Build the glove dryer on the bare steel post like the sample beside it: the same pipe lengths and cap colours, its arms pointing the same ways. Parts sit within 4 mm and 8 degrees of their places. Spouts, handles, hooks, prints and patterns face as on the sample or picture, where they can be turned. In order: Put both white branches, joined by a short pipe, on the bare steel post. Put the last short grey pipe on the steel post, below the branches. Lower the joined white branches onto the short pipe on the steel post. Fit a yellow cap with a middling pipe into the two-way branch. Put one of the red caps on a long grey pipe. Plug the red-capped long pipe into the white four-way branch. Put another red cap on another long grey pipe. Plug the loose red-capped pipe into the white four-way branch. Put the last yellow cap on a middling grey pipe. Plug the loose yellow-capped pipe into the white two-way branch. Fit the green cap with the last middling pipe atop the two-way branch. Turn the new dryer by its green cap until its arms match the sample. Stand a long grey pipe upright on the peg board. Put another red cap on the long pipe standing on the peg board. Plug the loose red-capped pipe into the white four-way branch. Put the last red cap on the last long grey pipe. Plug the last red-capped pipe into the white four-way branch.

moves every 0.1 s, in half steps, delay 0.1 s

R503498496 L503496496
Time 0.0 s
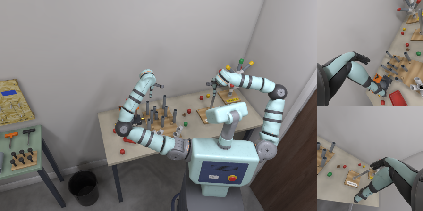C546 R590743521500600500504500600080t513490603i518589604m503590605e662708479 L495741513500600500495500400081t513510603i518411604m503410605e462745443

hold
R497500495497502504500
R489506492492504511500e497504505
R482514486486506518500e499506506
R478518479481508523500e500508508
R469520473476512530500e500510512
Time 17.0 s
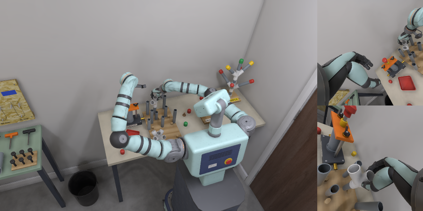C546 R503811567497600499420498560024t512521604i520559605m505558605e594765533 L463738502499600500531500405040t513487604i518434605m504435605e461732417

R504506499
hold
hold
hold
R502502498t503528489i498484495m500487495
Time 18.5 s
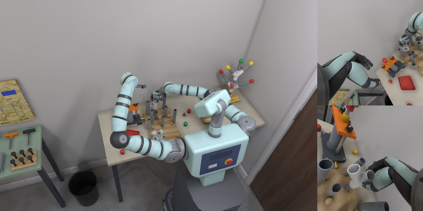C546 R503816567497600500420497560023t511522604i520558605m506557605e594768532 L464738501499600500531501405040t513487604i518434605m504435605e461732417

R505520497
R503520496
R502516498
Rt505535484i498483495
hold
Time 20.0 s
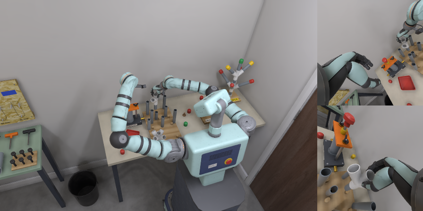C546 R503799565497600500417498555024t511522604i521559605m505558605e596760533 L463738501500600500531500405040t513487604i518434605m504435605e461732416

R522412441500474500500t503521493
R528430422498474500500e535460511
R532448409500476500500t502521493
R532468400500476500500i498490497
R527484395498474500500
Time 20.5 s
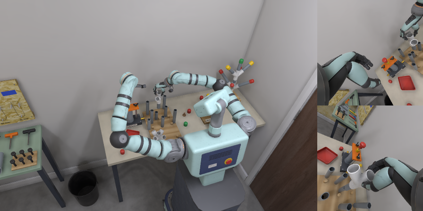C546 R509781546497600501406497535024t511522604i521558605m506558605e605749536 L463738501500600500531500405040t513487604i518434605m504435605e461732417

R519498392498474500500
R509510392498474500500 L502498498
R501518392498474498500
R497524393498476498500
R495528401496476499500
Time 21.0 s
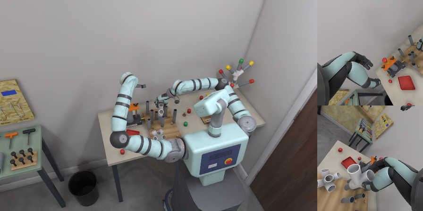C546 R512783517497600500401497511024t511522604i521558605m506558605e607747537 L463738501500600500531500405040t513487604i518434605m504435605e461732417

R497530414496478499500
R499526443498484500500
R500520469500492502500
R503512486500496502500
R503506495
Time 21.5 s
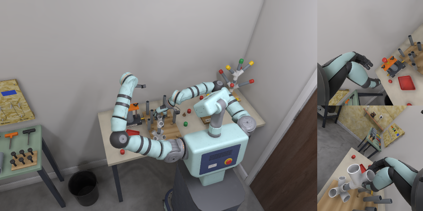C546 R510790501498600498400498497024t511522604i521558605m506558605e602751535 L463738501500600500531500405040t513487604i518434605m504435605e461732417

hold
hold
R503496496
hold
hold
R504498501502500502500
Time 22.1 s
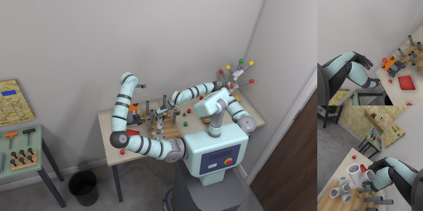C546 R510791500497600498400497496024t511522604i521558605m506558605e601752535 L463738501500600500531500405040t513487604i518434605m504435605e461732417

R504500499503500505500
R504502499501500504500
R504502499501498504500
R502504498
R502506498
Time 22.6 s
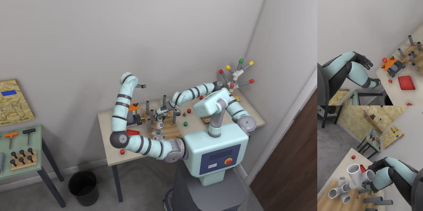C546 R511792500494600499400494496024t511522604i521558605m506558605e602753536 L463738501500600500531500405040t513487604i518434605m504435605e461732417

R502506498
R502506498
hold
R504502499
hold
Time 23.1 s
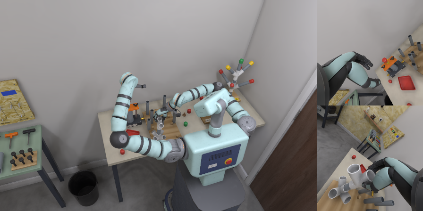C546 R510794500494600499400494496024t511522604i521558605m506558605e602754536 L463738501500600500531500405040t513487604i518434605m504435605e461732417

hold
R502504498t503524492i498488497m499488496
R502510498t504533486i498483495m499484493
R502516498t505534485m499483493
R502520498t505535484i497482494m499482492
R502518498i497483495
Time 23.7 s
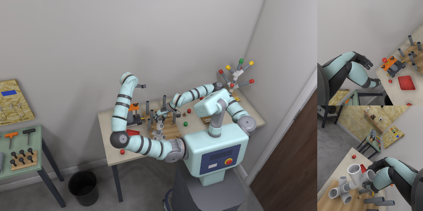C546 R510796500494600499400494496023t510522604i521558605m505558605e602755536 L464738501500600500531500405040t513487604i518434605m504435605e461732417

hold
hold
hold
R504518501500502498500t508534485
R504524501
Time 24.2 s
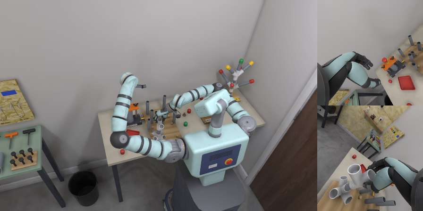C546 R510797500493600499400493496022t508523604i521558605m505558604e602756536 L464738501500600500531500405040t513487604i518434605m504435605e461732417

R502530498500502498500
R502532498
hold
R502516498
hold
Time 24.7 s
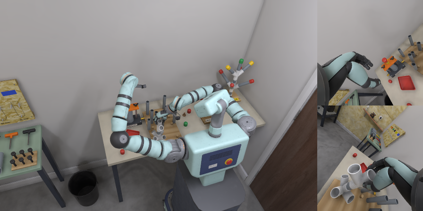C546 R510801500494600499400494497022t509523604i522558605m505557604e602758536 L464738501500600500531500405040t513487604i518434605m504435605e461732417

hold
R504504501t507533486m500484494
R504498501t507529488i497485496m500486495
R502494498500500500500t506527490i497487496m500487496
R502488498t506525491m499488496
R504478499t505524492i497488497
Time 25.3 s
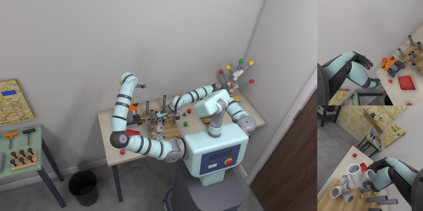C546 R510800501494600499400494497023t509522604i522558605m505558605e602758536 L463738502500600500531500405040t513487604i518434605m504435605e461732417

R504464499500502500500t505523492
R505448497500506500500i498489497m500489496
R502434498500512500500t503523493m500490496
R501420504500518500500t503522493
R502412511500524500500t502522493
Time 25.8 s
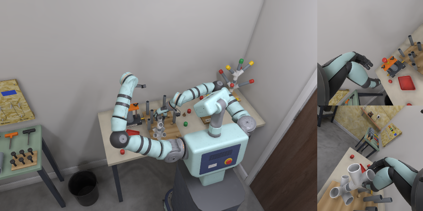C546 R511792501494600499400494501023t511522604i521559605m505557605e602750535 L463738501500600500531500405040t513487604i518434605m504435605e461732417

R500408518500530500500
R500410529498534500500
R500420543500534500500
R497436556500534500500
R496458573500534502500
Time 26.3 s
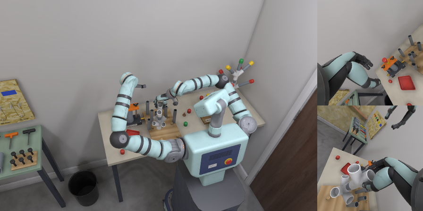C546 R510767508495600500405495530023t510522604i521558605m504557605e603732529 L463738501500600500531500405040t513487604i518434605m504435605e461732417

R493480584502536502500
R494500591502536500500
R494516591502536498500t502521493i498490497
R494528591502534500500
R493536584502534500500
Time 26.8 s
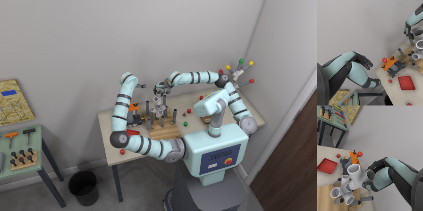C546 R507764531495600501420496560023t510522604i521558605m504557605e602730527 L463738502500600500531500405040t513487604i518434605m504435605e461732417

R495538575502532500500
R496538562504526501500
R499534547504520501500
R500526529502514498500
R501516515502510500500
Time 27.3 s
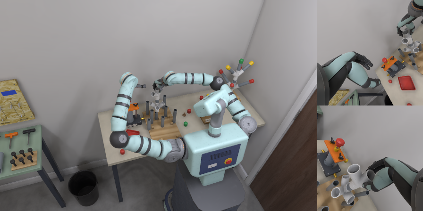C546 R505775551496600504439495579023t509522604i520558605m504557605e597737528 L463738502500600500531500405040t513487604i518434605m504435605e461732417

R501508504
hold
R504496499500500500500
hold
hold
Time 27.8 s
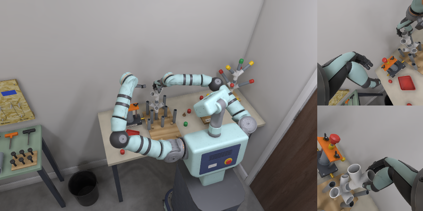C546 R505778553496600504442494582023t509522604i520558605m504557605e596738528 L463738501500600500531500405040t513487604i518434605m504435605e461732417

hold
Rt502521493i499491498
hold
hold
hold
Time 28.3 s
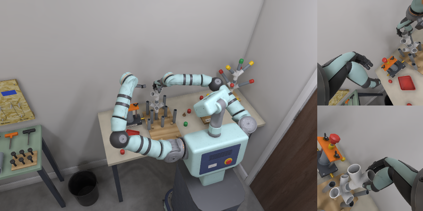C546 R505778553496600504442494582023t508522604i521558605m504558605e596738528 L463738502500600500531500405040t513487604i518434605m504435605e461732417

hold
hold
R503496496
R503498496
R503500496
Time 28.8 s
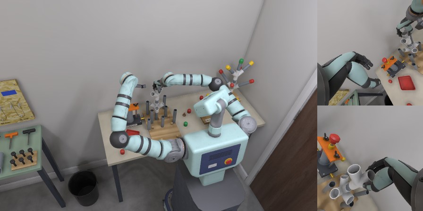C546 R505778553496600504442494582023t508522604i521558605m504558605e596739528 L463738502500600500531500405040t513487604i518434605m504435605e461732417

R503500495502500498500
hold
R505498497
R505500497
R505502497
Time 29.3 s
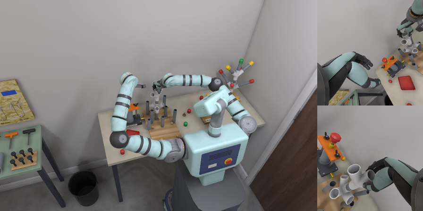C546 R505779553497600505442494581023t508522604i521558605m504558605e595739527 L463738502500600500531500405040t513487604i518434605m504435605e461732417

R502504498
R502504498
R502504498
R502504498
hold
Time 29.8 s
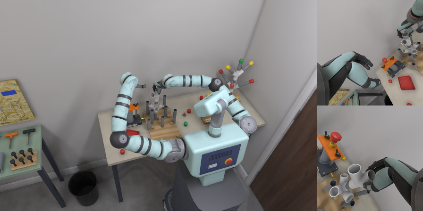C546 R505781552497600506442494581023t508522604i521558605m504558605e595740528 L464738501500600500531500405040t513487604i518434605m504435605e461732417

hold
R504504499t504524492i499489497m500487495
R504508499t506533486i498484495m500483492
R502514498t506534485m500482492
R502522498i497484495
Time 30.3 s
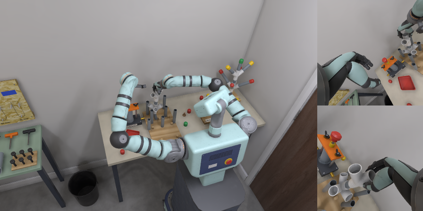C546 R505781553497600506442494582022t508522604i521558605m505557605e596740528 L464738501500600500531500405040t513487604i518434605m504435605e461732417

R502530498t507535485
R502528500
R502526498
R505514497
hold
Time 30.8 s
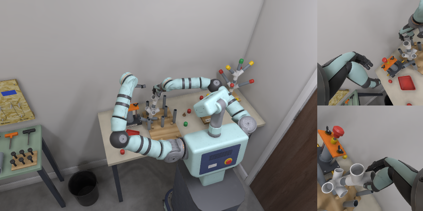C546 R505788553497600505442494581022t506523604i522557605m505558605e595743529 L463738502500600500531500405040t513487604i518434605m504435605e461732417

Rt510534484m499481492
R503494496
hold
hold
hold
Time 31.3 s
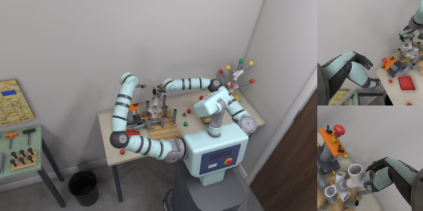C546 R505789552497600505442494581022t507523604i522557605m505558605e595743529 L463738501500600500531500405040t513487604i518434605m504435605e461732417

hold
R502494498
hold
Rt510533485
hold
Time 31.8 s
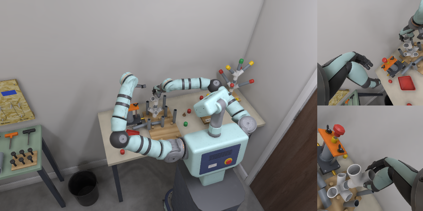C546 R505789553497600505442494581021t507524604i522558605m505557605e595743529 L463738501500600500531500405040t513487604i518434605m504435605e461732417

hold
hold
hold
Rt506533485m500484492
hold
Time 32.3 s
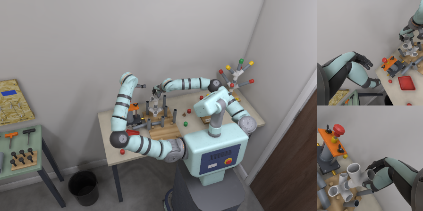C546 R505789553497600505442494581021t510523604i522558605m504556605e595743529 L463738502500600500531500405040t513487604i518434605m504435605e461732417

hold
hold
hold
hold
hold
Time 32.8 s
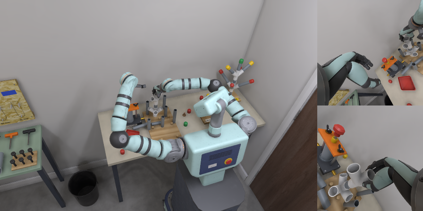C546 R505789553497600505442494581021t510523604i522558605m505556605e595743529 L463738502500600500531500405040t513487604i518434605m504435605e461732417

hold
hold
R504490499t505529488i496485495m500485493
R504484499t504527490i496486496m500487494
R505472497t504525491i497487497
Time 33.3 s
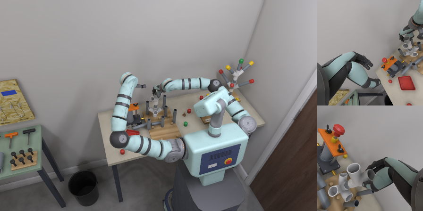C546 R505789553497600505442494581021t510523604i522558605m505556605e595743529 L463738502500600500531500405040t513487604i518434605m504435605e461732417

R505460497t503523492i497488497m500488495
R507444497t503523492m500489495
R511432498t503522492i497489497e501466486
R519418498500502500500t503522493e505462487
R529408498500504500500t503521493m500490496e513460488
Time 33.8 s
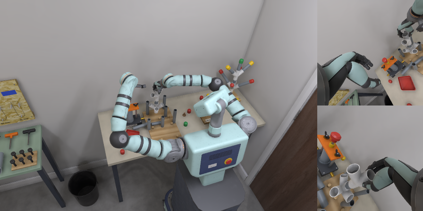C546 R506778553497600505442494581022t510523604i522559606m505556605e596738527 L463738502500600500531500405040t513487604i518434605m504435605e461732417

R542406496500508502500
R554406496500514502500
R566410497500518500500
R578418495500520500500i498490497
R589428495500524500500
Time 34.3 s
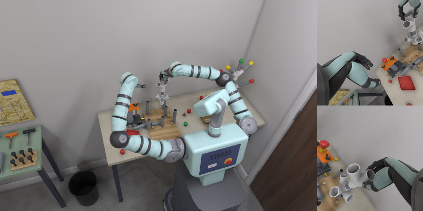C546 R517754552497600505451494587022t510522604i521559606m505556605e605724525 L463738502500600500531500405040t513487604i518434605m504435605e461732417

R595434496500526500500
R598442497498526500500
R602448500498526500500t502520494
R604452502500524500500
R605454505500524498500
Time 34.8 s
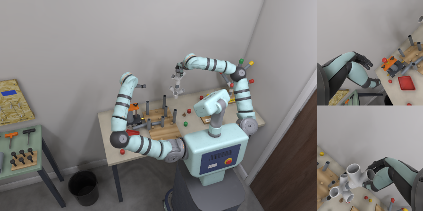C546 R542738552497600506472494596022t509523604i522559605m505556605e624712522 L463738501500600500531500405040t513487604i518434605m504435605e461732417

R606458509498526498500
R607460513498526498500
R606460519500526498500
R606462523500526498500
R605464527498526500500
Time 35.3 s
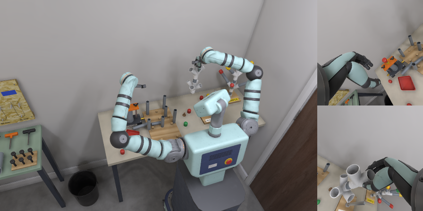C546 R570727555499600506495494600022t508522604i522558605m505556605e644707517 L463738501500600500531500405040t513487604i518434605m504435605e461732417

R604464529500526498500
R602466530500526498500
R598470530500524498500
R589478526500522498500
R575484521500520498500
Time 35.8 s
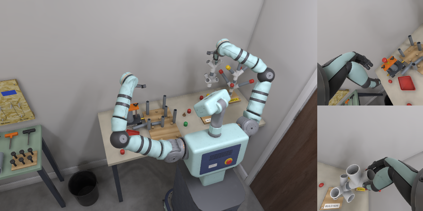C546 R598719563500600506517494598022t508522604i522558605m505556605e658706512 L464738502500600500531500405040t513487604i518434605m504435605e461732417

R556490515500514498500
R539496510500510498500
R523500507
R512500502
hold
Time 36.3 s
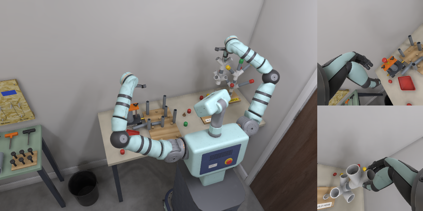C546 R611718568502600505529494596022t508522604i522558605m505556605e663708510 L464738502500600500531500405040t513487604i518434605m504435605e461732417

R503496496
R503496496500502500500
hold
hold
hold
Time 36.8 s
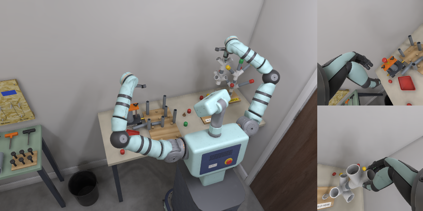C546 R612718568502600505530494595022t508522604i522558605m505556605e664708510 L464738502500600500531500405040t513487604i518434605m504435605e461732417

hold
R501494496
hold
R501496496
hold
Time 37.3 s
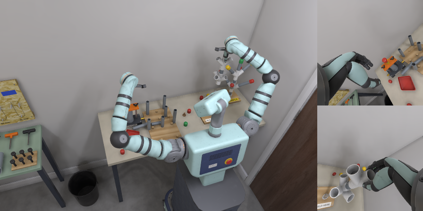C546 R612718568502600505530494595022t508522604i522558605m505556605e663708510 L464738502500600500531500405040t513487604i518434605m504435605e461732417

hold
hold
hold
R501498494
R499500494
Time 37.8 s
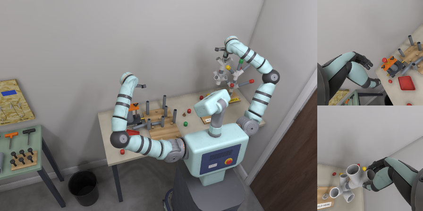C546 R611718567502600505530494595022t508522604i522558605m505556605e663708510 L464738502500600500531500405040t513487604i518434605m504435605e461732417

R499500494
R500500492
R500502492
R499504494
R501504496
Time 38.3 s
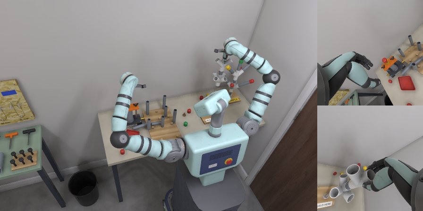C546 R611720566502600505530494595022t508522604i522558605m505556605e664708510 L464738502500600500531500405040t513487604i518434605m504435605e461732417

R503506496
R503508496
R503506496
R503506496t504521494
R502506498
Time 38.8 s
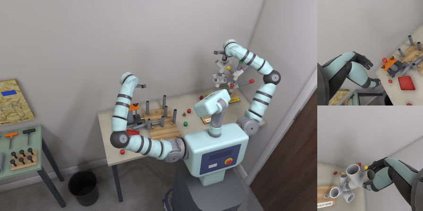C546 R611723566502600505530494595022t508522604i522558605m505556605e665709510 L464738502500600500531500405040t513487604i518434605m504435605e461732417

hold
hold
hold
R503506496500502500500
R503522496500506500500
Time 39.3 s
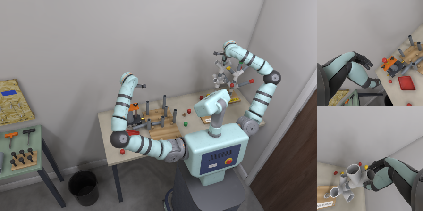C546 R611725566502600505530494595022t509522605i522558605m505556605e666709511 L464738502500600500531500405040t513487604i518434605m504435605e461732417

R504538499500512500500
R504552501500516500500
R504560501500518500500
R504562501500518500500
R504564501500518500500
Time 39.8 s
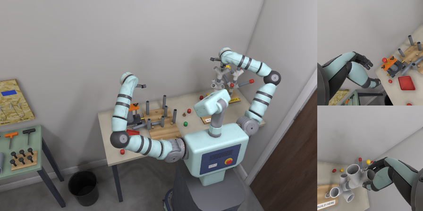C546 R611739567503600505542494590022t509522605i522558605m505556605e667711512 L464738502500600500531500405040t513487604i518434605m504435605e461732417

R502564498500518500500
R502564498500518500500
R502564498500518500500
R502564498500518500500
R502564498502518500500
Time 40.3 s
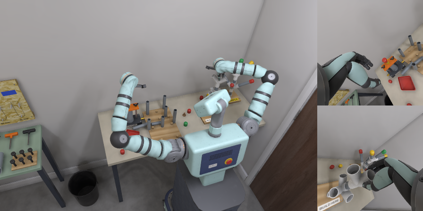C546 R611758567504600504557494582022t509522605i522558605m505556605e665713515 L464738502500600500531500405040t513487604i518434605m504435605e461732417

R501562496502518500500e483514523
R503562496500518500500
R502562498
R502558498500504500500
R503546496
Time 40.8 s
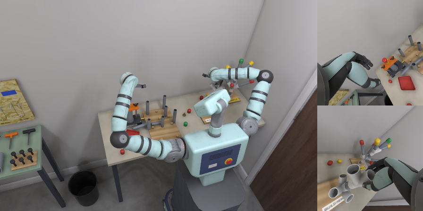C546 R611777567505600504568494573022t509522605i522558605m505556605e661716521 L463738502500600500531500405040t513487604i518434605m504435605e461732417

R503532496
R502520498
R502512498
hold
hold
